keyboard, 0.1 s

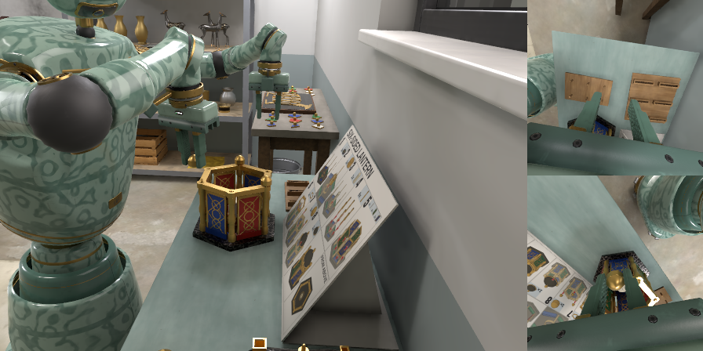R -133 288 777, 6 99 10, -88 0 48, 25. L 21 294 1188, 0 100 0, 99 0 -14, 41. Base. Camera 516, 1 38 93, 100 -3 0

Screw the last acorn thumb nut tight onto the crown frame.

R> f6 w21 q6 x6
